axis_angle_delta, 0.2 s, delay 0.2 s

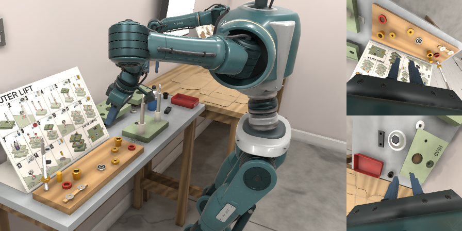R 500 -410 137, 0 0 -100, 91 42 0, 30. L 430 191 161, 37 1 -93, -3 100 0, 24. Base. Camera -30 1163 687, 23 -88 -43, -96 -28 7

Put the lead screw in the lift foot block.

right position: 0.0 0.0 0.0
left position: 4.7 8.3 3.4; rotation: -0.05 0.74 0.67 11.6
base: 0.0 0.0 0.0
